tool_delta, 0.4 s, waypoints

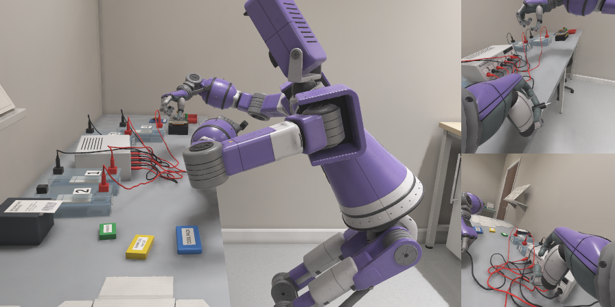R -204 347 1674, -6 82 -57, -59 -49 -64, 10, tips 17 29 107, 18 65 108, 7 44 74, -10 40 66. L -24 468 1447, 27 91 31, 75 0 -66, 0, tips 17 -35 106, 19 -56 108, 6 -45 63, -10 -43 56. Base. Camera 518, 1 27 96, 100 -4 0

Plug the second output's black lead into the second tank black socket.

R500500500500500500499t499499500i500500500m500500500r500500500 L500500500500500500499t501494497i501506496m500500500r500501501 B496543495
